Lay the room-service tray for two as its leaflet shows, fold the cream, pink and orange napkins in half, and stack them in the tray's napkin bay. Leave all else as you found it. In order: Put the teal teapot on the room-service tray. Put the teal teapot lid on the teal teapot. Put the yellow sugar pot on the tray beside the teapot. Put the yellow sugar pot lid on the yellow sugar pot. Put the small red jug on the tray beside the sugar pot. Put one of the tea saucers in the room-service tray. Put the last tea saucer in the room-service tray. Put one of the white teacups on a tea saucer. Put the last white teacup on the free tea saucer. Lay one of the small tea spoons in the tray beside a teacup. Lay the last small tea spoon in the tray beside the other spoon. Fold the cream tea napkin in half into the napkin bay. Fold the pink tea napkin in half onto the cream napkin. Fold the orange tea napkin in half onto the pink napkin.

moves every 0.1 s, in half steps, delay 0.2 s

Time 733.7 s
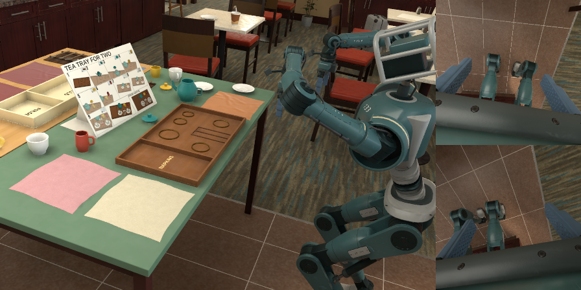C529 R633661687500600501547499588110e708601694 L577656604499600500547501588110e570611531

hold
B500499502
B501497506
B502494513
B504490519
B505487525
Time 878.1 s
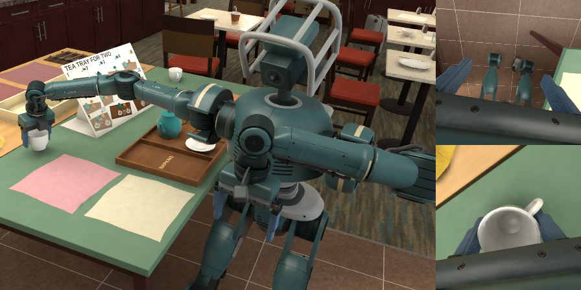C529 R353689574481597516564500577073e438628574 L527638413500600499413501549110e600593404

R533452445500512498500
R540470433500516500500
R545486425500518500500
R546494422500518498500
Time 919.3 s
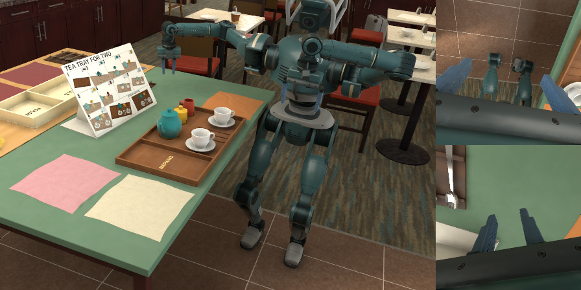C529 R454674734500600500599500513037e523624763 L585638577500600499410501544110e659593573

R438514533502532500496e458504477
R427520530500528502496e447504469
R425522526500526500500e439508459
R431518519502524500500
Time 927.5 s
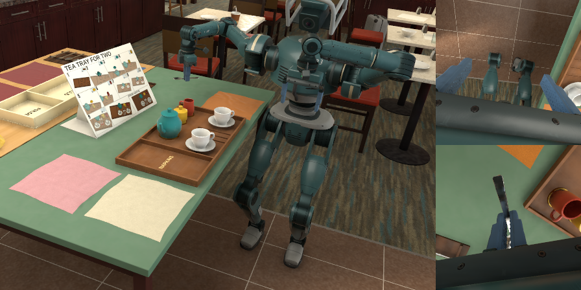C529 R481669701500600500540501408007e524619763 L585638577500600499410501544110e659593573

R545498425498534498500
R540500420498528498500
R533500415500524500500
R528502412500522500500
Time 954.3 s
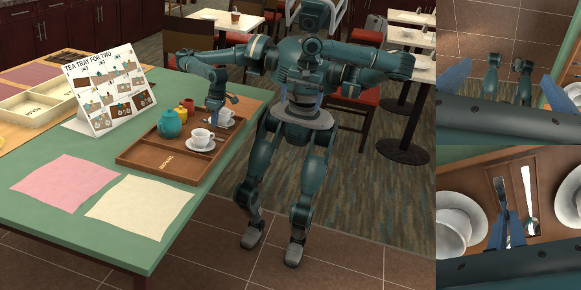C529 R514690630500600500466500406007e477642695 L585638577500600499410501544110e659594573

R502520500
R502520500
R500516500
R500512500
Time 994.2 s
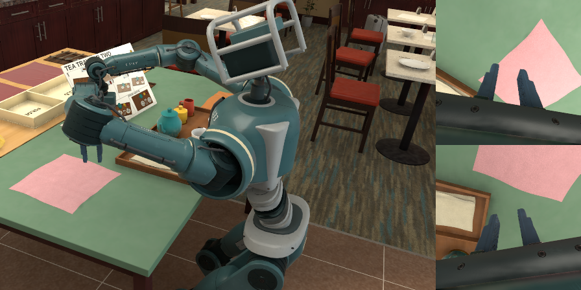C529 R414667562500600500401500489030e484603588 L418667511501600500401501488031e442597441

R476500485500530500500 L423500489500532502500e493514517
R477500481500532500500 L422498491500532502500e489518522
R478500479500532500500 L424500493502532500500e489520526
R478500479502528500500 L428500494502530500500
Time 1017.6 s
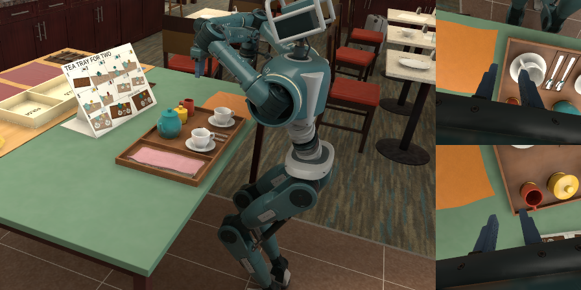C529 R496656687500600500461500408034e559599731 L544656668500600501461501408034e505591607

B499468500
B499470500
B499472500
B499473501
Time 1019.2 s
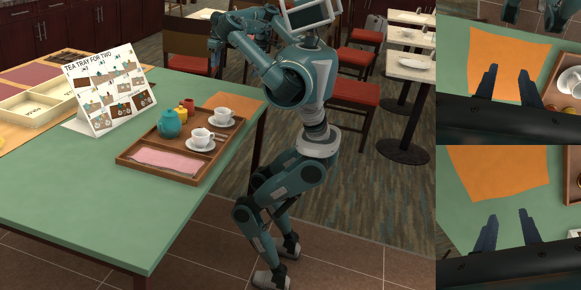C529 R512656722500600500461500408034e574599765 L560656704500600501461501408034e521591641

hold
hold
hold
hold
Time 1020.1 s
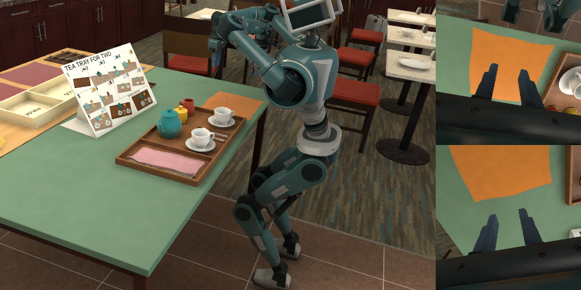C529 R512658723500600500461500408034e574600766 L560658705500600501461501408034e521592642

R498566498 L499566496
R498570498 L499570496500498500500
R501572496 L497572495
R501574496 L497572495
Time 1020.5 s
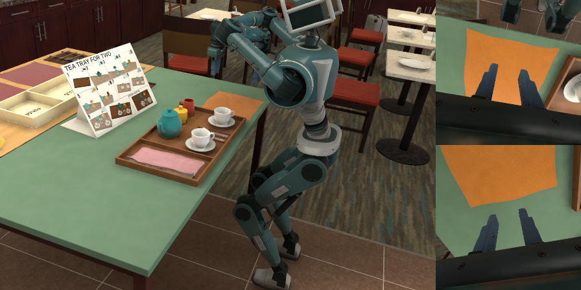C529 R512670723500600500461500408034e572606767 L560670704500600500461501408034e519597644

R499574496500498500500 L499572496
R501572496 L499570496
R500566498e487524495 L499566496
R500560498 L498558498500498502500
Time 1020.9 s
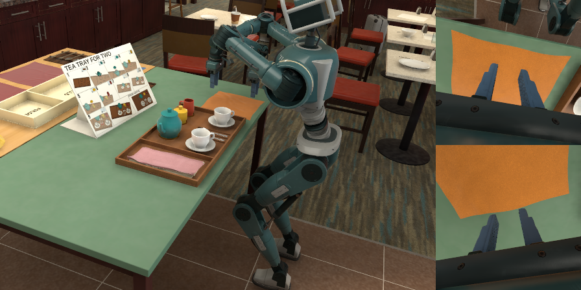C529 R512684722500600500462500408034e570612767 L559684703500600500462500408034e518602647

R498544498 L498542498
R500528498 L498526498
R500512500 L500514498
R500504500
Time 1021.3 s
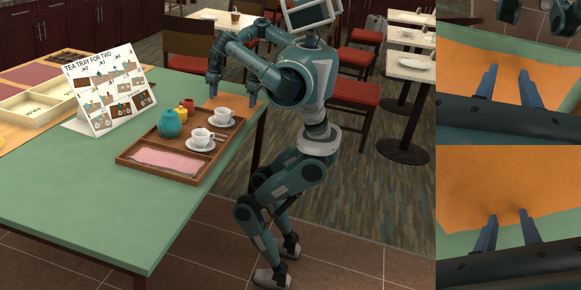C529 R513697721500600500462500407034e567617766 L559697702500600500462500407034e518608650

hold
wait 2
R500502500 L500502500
R500506500 L500506500
R500508500 L500508500
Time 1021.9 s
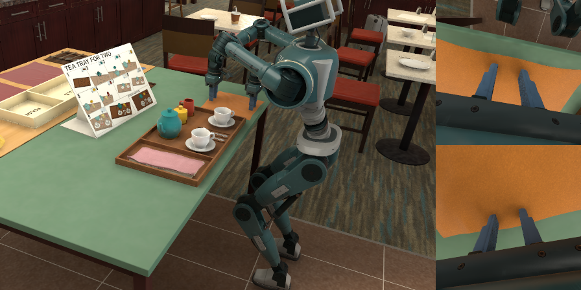C529 R512699721500600500462500407034e567618766 L559699702500600500462500407034e518609650

R500508500 L500506500
L500508500
hold
L500506500
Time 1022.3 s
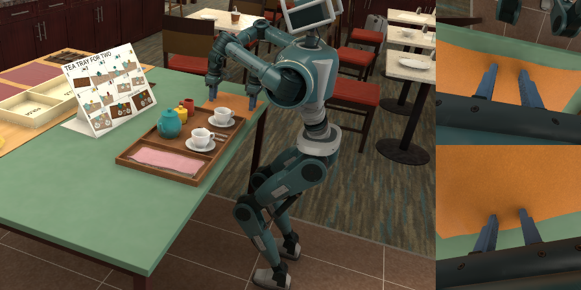C529 R512700721500600500462500407034e567618766 L559699702500600500462500407034e518609650

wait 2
L500504500
R500506500
hold
R500504500
L500506500
hold
R500506500500500500495 L500506500500500498495
hold
L500504502500500500500
hold
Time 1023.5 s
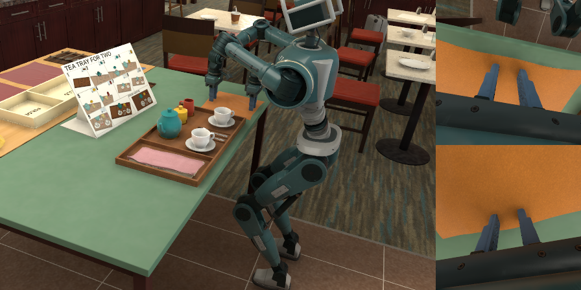C529 R512700721500600500462500407029e567618766 L559699702500600500462500407029e518609650

R502506502500500498495 L500506502500500500494
hold
R500506502500500500500
hold
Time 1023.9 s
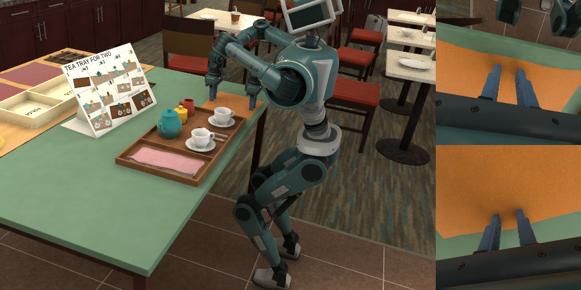C529 R512700721500600500462500407025e567618766 L559699702500600500462500407024e518609650

R502508502500500500494 L500504500500500500495
hold
R502506500500500498495 L500506500500500500495
hold
R500506500500500500495 L498506500500500500495
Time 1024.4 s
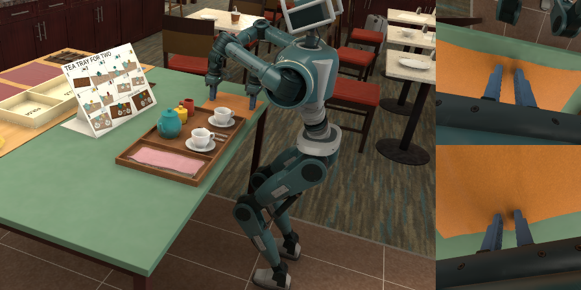C529 R512700721499600500462500407015e567618766 L559699702500600500463500407015e519609651

hold
L500506500500500500497
hold
R502508502500500498497 L500506500500500500497
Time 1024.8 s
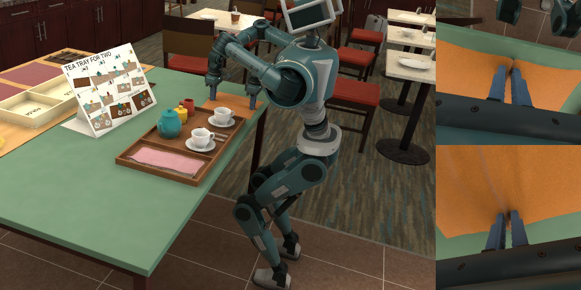C529 R512700721499600500462500407010e567618766 L559699702500600500463500407011e518609650

hold
R502506502500500500495
hold
hold
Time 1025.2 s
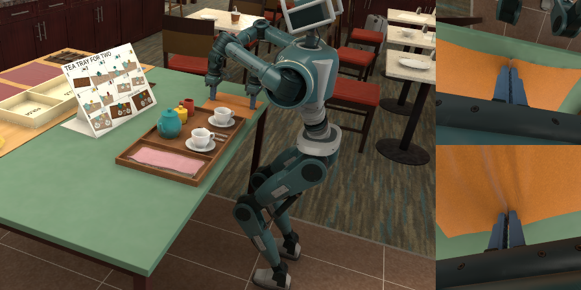C529 R512700721500600500462500407005e567618766 L559699702500600500463500407002e518609650

L500504500
hold
L500506500
R502508502
hold
hold
R502506502500500498500
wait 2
R502508502
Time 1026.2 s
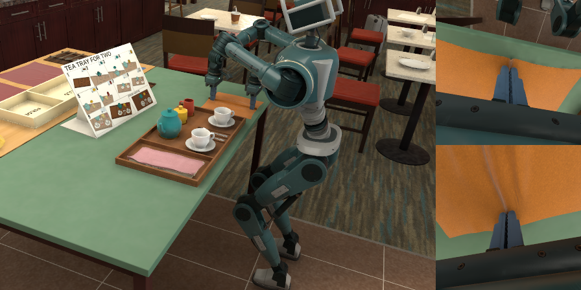C529 R512700721500600500462500407002e567618766 L559699702500600500463500407002e518609650

hold
hold
R502506502
hold
hold
hold
R502508502
hold
hold
R502506502
hold
hold
hold
L500504500
R502508502
L500506500
R502506502
hold
hold
R502508502
hold
R502506502
hold
hold
hold
R502508502
hold
R502506502
hold
hold
hold
R502508502
hold
hold
R502506502
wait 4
R502508502
hold
hold
R502500502 L500498500
R502490502 L500488500
R500474500 L500472500
R500460498 L500460500
R500448498 L500448500
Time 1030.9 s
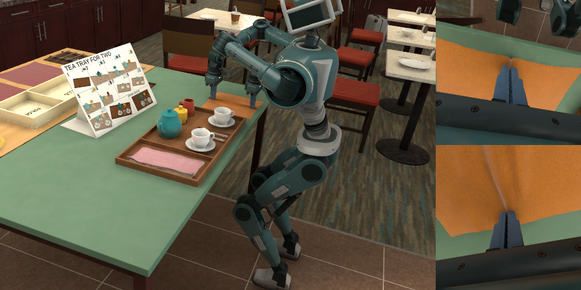C529 R513697721500600500462500407002e567617766 L559696702500600500463500407002e518608650

R502438500 L498440500
R502434500 L500436500
R500436500 L500436500
R500436500 L500434500
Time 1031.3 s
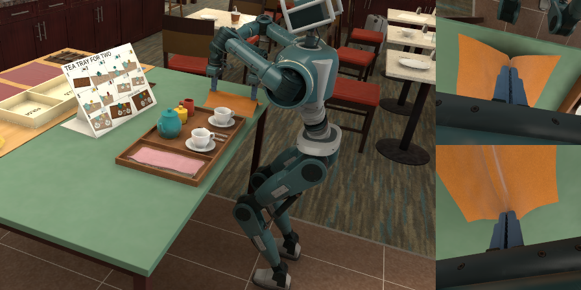C529 R513686721500600500462500407002e569613767 L559685702500600500463500407002e518603647

R500434500 L500434500
R500434498 L500436500
R500436498e509468494 L500436500
R500434500e508466491 L500436500
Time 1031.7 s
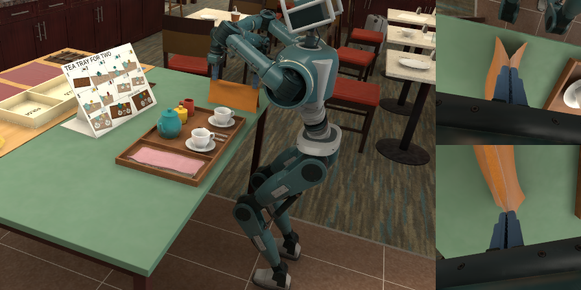C529 R513671721500600500462500407002e571607767 L559671702500600500463500407002e518596643

R500434500 L500436500
R500436500 L502434502
R498436500500498500500 L502434502
R500434498 L500436502
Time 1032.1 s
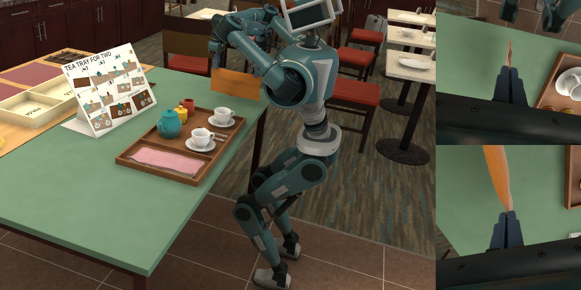C529 R513657721500600500462500407002e573600765 L559656702500600500463500407002e520591640

R500434498 L500436500
R500436500 L500436500
R500438498 L500438502
R500446498500498500500 L500446500500498498500
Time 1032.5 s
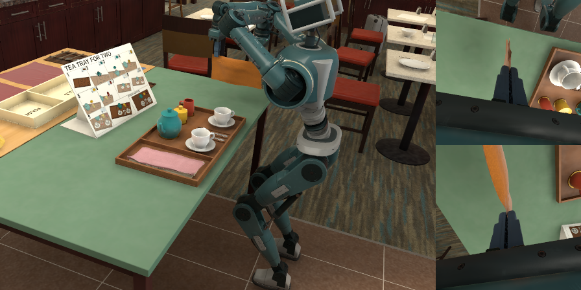C529 R513641721500600500463500407002e574594763 L559640702500600500463500407002e523584637

R500454500 L502456500
R498468500 L500468500
R500480500 L500480500
R500492500 L500492500
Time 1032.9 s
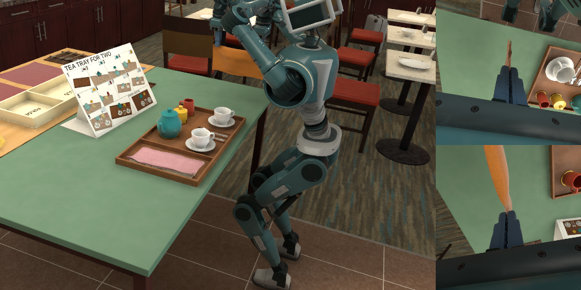C529 R513631721500600500464500407002e575591761 L559630702500600501464501407002e525582636

L500498502
hold
hold
hold
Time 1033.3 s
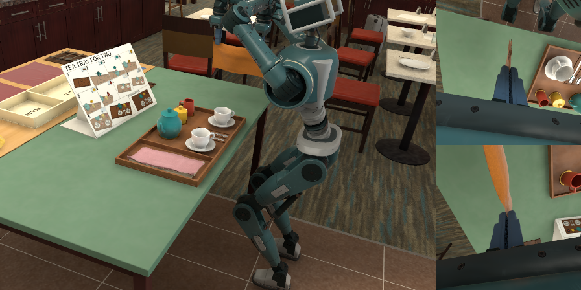C529 R513629721500600500464500407002e575590760 L559629702500600500464501407002e525581636

hold
hold
R498500502
hold
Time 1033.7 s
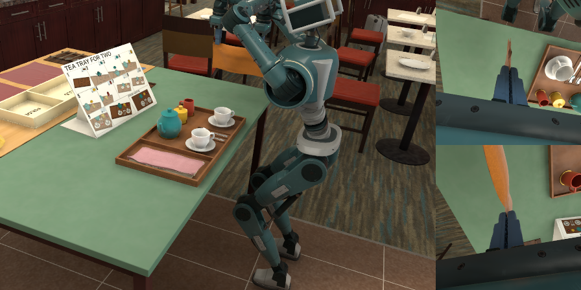C529 R513629721500600500464500407002e575590760 L559629702500600500464501407002e525581636

hold
hold
hold
hold
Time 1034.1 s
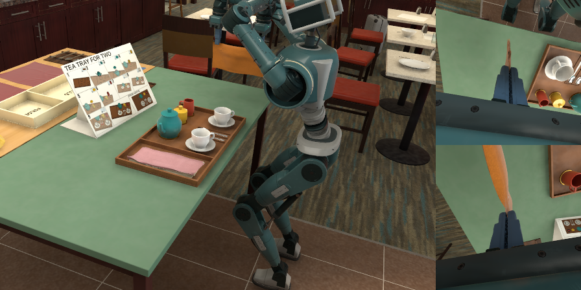C529 R512629721500600500464500407002e575590760 L559629702500600500464501407002e525581636

hold
B500502500
B500505500
B500507500
B501509500
B501511500
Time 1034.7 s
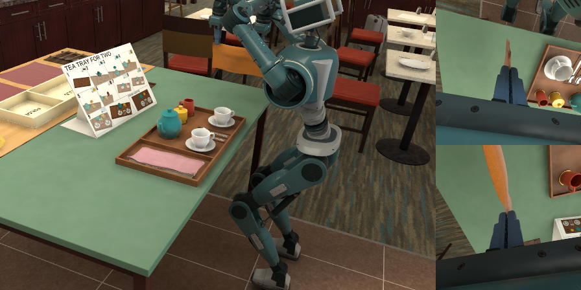C529 R512629719500600500464500407002e574590758 L558629701500600500464501407002e525581634

B501513501
B500515501
B501518500
B501520500
